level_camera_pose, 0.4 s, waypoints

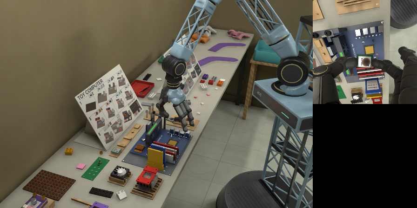R 86 889 1394, 0 100 0, 82 0 -57, 32, tips 0 -29 158, 30 95 176, 0 26 160, -30 94 176. Camera 1015, 1 50 87, 100 -1 0
R521722598500600500582500443032t500500500i500500500m500500500r500500500

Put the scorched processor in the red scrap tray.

R516716634500600497555498417017t500504499m500494497
